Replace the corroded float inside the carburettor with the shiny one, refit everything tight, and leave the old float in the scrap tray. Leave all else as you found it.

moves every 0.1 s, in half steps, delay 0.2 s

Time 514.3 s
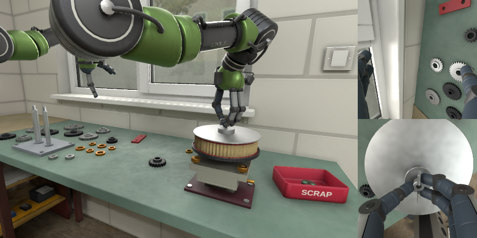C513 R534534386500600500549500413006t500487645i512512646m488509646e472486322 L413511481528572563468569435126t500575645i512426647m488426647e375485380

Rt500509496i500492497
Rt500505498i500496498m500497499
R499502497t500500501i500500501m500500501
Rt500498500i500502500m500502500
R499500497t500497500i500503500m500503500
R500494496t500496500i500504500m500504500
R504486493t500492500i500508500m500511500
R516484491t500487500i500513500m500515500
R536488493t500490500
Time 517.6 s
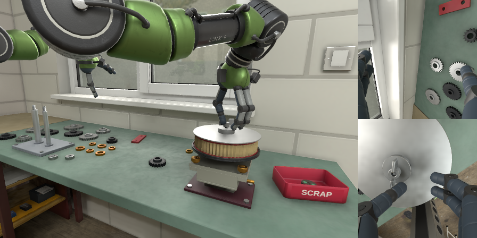C513 R533532379500600500549500413034t500476644i512527646m488527646e468486319 L413511481528572563468569435126t500575645i512426647m488426647e376485380

R554500523t500494501
R559498492t500495501
R548498463
R524500440
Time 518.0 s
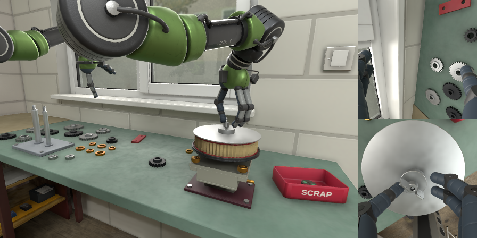C513 R539533385500600500549500413041t500469646i512527646m488527646e475486324 L413512482528572563468569435126t500575645i512426647m488426647e375485380

R495500438
R465500447t500504499
R446500470t500506499
R432500499t500505499
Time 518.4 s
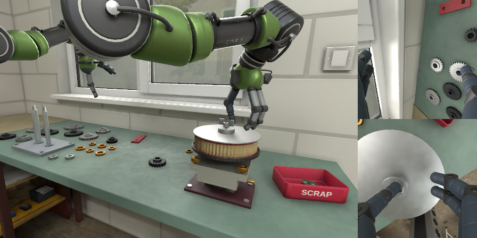C513 R541533376500600501549500413042t500468646i512527646m488527646e473486322 L413511481528572563468569435126t500575645i512426647m488426647e375485380

R442500527
R462500552
R495500559
R527500554t500496501
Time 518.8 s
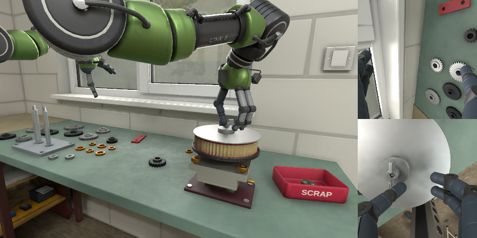C513 R533533378500600500549500413035t500476645i512527646m488527646e468486319 L413511481528572563468569435126t500575645i512426647m488426647e376485380

R552500531t500495501
R561500502t500495501
R553500470
R533498445
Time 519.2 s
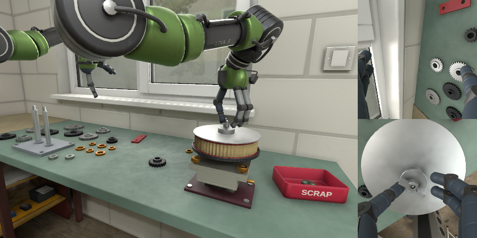C513 R537533385500600500549500413039t500471646i512527646m488527646e473486322 L413512482528572563468569435126t500575645i512426647m488426647e376485380

R503498437
R473498442t500504499
R450500463t500505499
R433502488t500505499
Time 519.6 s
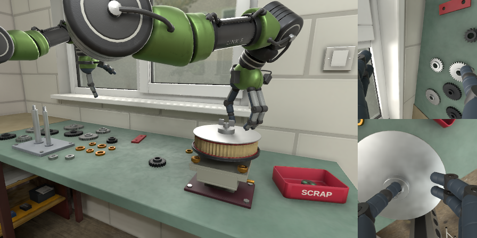C513 R542533378500600501549500413044t500466646i512527646m488527646e475486323 L413511481528572563468569435126t500575645i512426647m488426647e375485380

R439500519t500503499
R456500547t500500501
R486500559t500498501
R518502558t500496501
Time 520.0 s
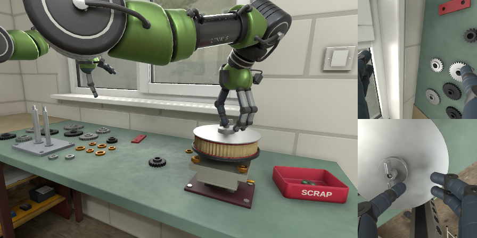C513 R533533377500600500549500413035t500476644i512527646m488527646e467486319 L413511481528572563468569435126t500575645i512426647m488426647e376485380

R545502539t500495501
R559500512t500495501
R557498484
R541498463t500499500
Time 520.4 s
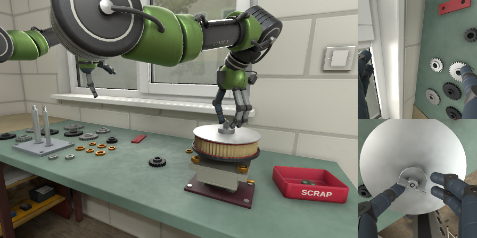C513 R536533385500600500549500413038t500472645i512527646m488527646e472486322 L413512481528572563468569435126t500575645i512426647m488426647e376485380

R522498460
Rt500503499
hold
Rt500505499
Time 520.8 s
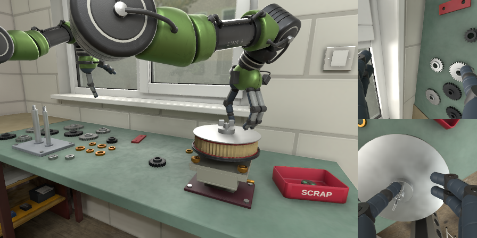C513 R543533381500600500549500413043t500467646i512527646m488527646e476486324 L413511481528572563468569435126t500575645i512426647m488426647e375485380

R499500497t500506499
hold
Rt500506499
R498498495
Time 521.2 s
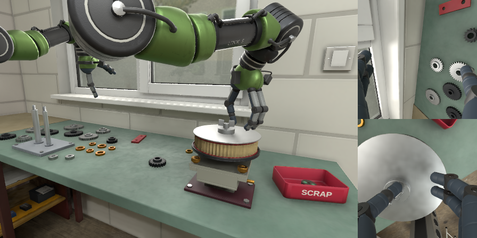C513 R543533380500600500549500413041t500469646i512527646m488527646e476486324 L413511481528572563468569435126t500575645i512426647m488426647e375485380

R497498489
R494498483
R491498479t500504500
R489500478
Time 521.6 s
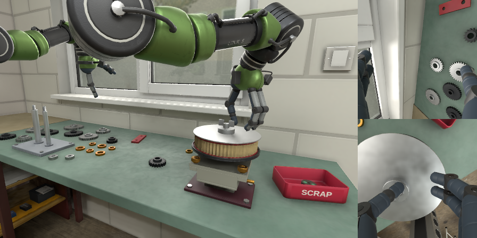C513 R543533379500600500549500413038t500472645i512527646m488527646e476486324 L413511481528572563468569435126t500575645i512426647m488426647e375485380

R485500478t500503500
R483500481
Rt500501500
R492498493t500499500
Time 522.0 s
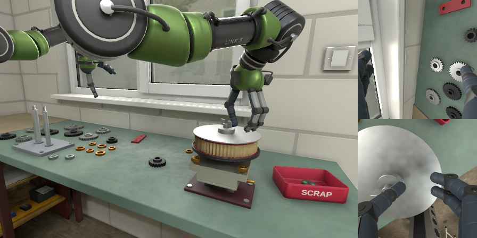C513 R542533376500600500549500413036t500474645i512527646m488527646e474486322 L413511481528572563468569435126t500575645i512426647m488426647e375485380

hold
Rt500498500
Rt500498500
Rt500497500
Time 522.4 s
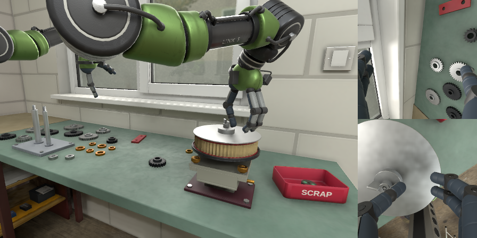C513 R541533375500600500549500413036t500474645i512527646m488527646e472486322 L413511481528572563468569435126t500575645i512426647m488426647e375485380

R493498496
R485498494t500497500
R479498493
R473498494t500497500
R473498499
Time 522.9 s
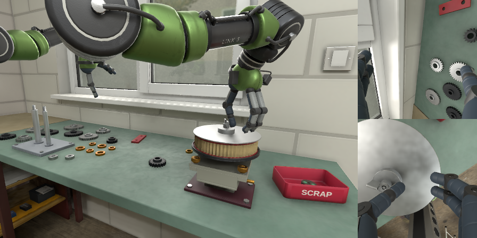C513 R540533375500600500549500413038t500473645i512527646m488527646e471486321 L413511481528572563468569435126t500575645i512426647m488426647e375485380

R473500503
R477500505t500498501
Rt500497501
hold
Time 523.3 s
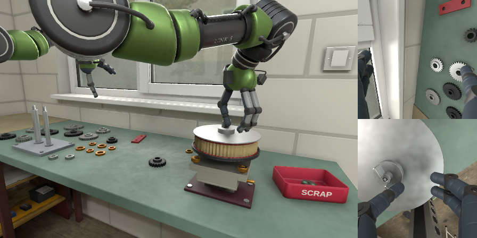C513 R536533374500600500549500413038t500472645i512527646m488527646e468486320 L413511481528572563468569435126t500575645i512426647m488426647e375485380

R496500500t500497501
hold
hold
hold
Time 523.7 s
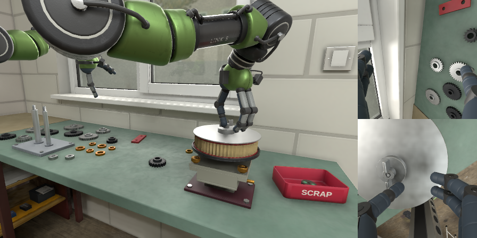C513 R535533375500600500549500413039t500472645i512527646m488527646e467486319 L413511481528572563468569435126t500575645i512426647m488426647e376485380

R491500504
R485500510
R483500518
R484498521
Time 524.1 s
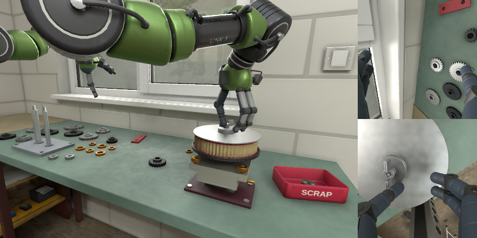C513 R534533375500600500549500413039t500472646i512527646m488527646e467486319 L413511481528572563468569435126t500575645i512426647m488426647e376485380

R489498524
R494498524
R497500519
hold
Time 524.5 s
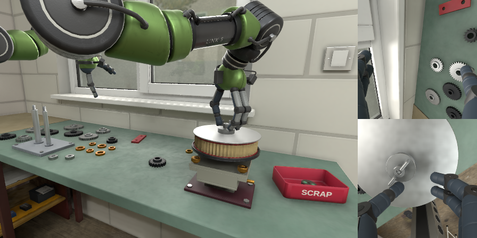C513 R532533379500600500549500413039t500471646i512527646m488527646e467486319 L413511481528572563468569435126t500575645i512426647m488426647e376485380

hold
hold
hold
R502498505
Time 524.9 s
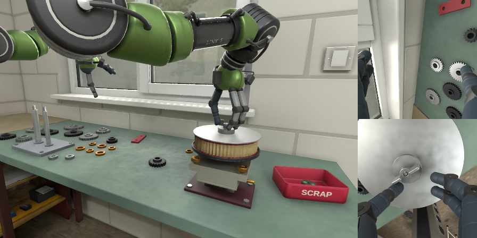C513 R532533380500600500549500413040t500471646i512527646m488527646e468486319 L413511481528572563468569435126t500575645i512426647m488426647e375485380

R506498515
R509498521
R513498521
R516500516t500500499
R518500512
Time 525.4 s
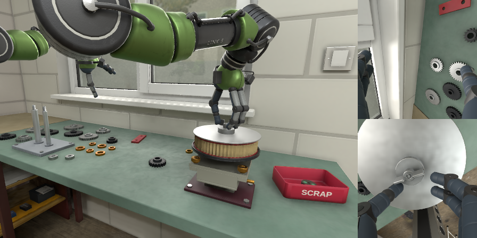C513 R533533383500600500549500413040t500470646i512527646m488527646e470486320 L413511481528572563468569435126t500575645i512426647m488426647e376485380

R514498508
hold
hold
Rt500501500
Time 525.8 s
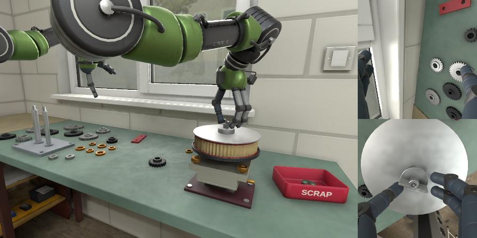C513 R535533385500600500549500413040t500470645i512527646m488527646e473486322 L413511481528572563468569435126t500575645i512426647m488426647e375485380

hold
hold
R507500499
R513500501t500502500
R521498500
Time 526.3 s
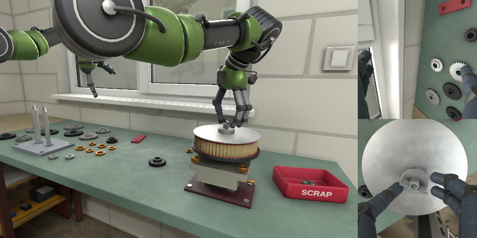C513 R535533385500600500549500413040t500470645i512527646m488527646e473486322 L413511481528572563468569435126t500575645i512426647m488426647e375485380

R522498498
R522500494
R518500492t500502500
hold
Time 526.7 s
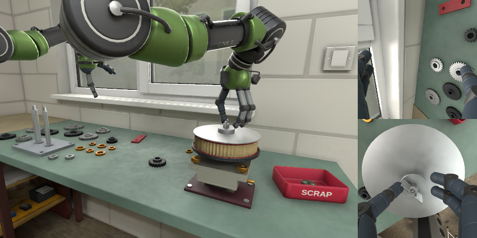C513 R538533385500600500549500413039t500471645i512527646m488527646e475486324 L413511481528572563468569435126t500575645i512426647m488426647e375485380

R507498495
Rt500503500
hold
hold
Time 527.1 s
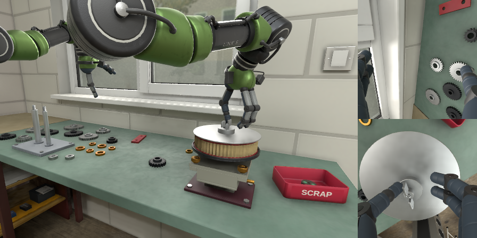C513 R540533385500600500549500413040t500470646i512527646m488527646e476486324 L413511481528572563468569435126t500575645i512426647m488426647e375485380

hold
R505500491
R510500485t500503499
R514500478t500504499
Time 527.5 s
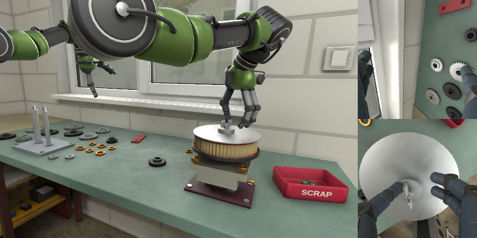C513 R541533385500600500549500413039t500471646i512527646m488527646e476486324 L413511481528572563468569435126t500575645i512426647m488426647e375485380

R512500475
R508500473
R504500472
R501500478t500506499
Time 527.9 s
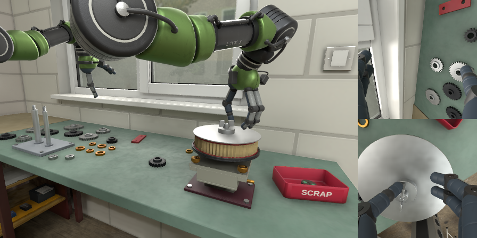C513 R543533382500600500549500413040t500470646i512527646m488527646e476486324 L413512481528572563468569435126t500575645i512426647m488426647e375485380

hold
Rt500509498
hold
Rt500510498
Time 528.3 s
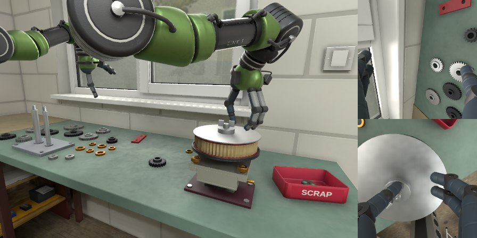C513 R543533380500600501549500413042t500468646i512527646m488527646e476486324 L413512482528572563468569435126t500575645i512426647m488426647e375485380

Rt500511498
hold
R495500484t500512498
R494498478
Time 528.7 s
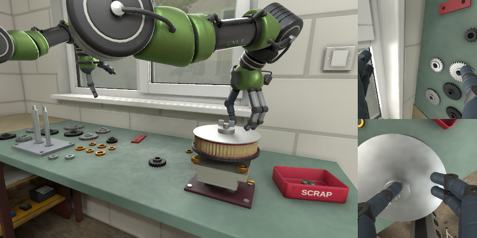C513 R543533380500600500549500413042t500468646i512527646m488527646e476486324 L413512482528572563468569435126t500575645i512426647m488426647e375485380

R494500478t500513497
R494500483
Rt500514497
Rt500515496
